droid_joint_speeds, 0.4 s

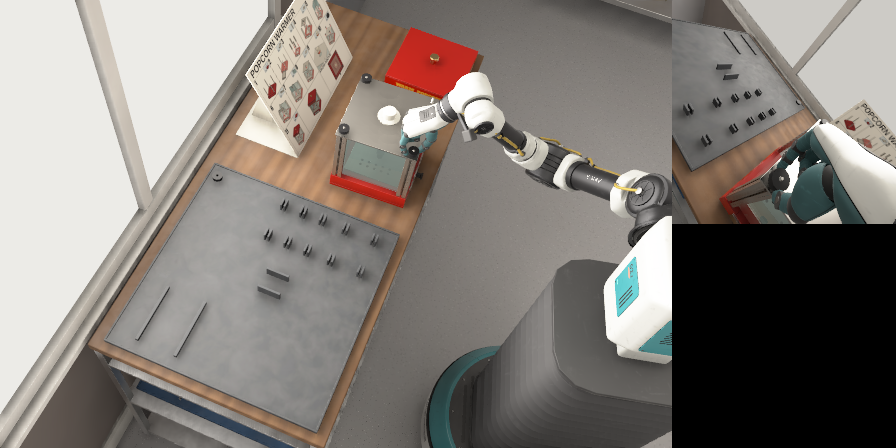R joints 32 41 112 47 -98 6, 512 -371 235, 0 0 -100, 98 19 0, 12, tips 10 28 124, 18 64 126, 7 45 63, -10 43 56, -22 42 51. Torso joints 342. Base. Camera 656 686 1583, 1 -52 -86, -99 -14 8

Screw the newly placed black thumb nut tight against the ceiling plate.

[-0.01, 0.01, 0.00, 0.02, 0.01, 0.00, 0.74, 0.008, -0.022, 0.000, -0.004, 0.029, 0.001, 0.000, -0.005, 0.018, 0.001, -0.004, 0.015, -0.001, -0.001, 0.008, 0.000, 0.000, 0.000, 0.000]
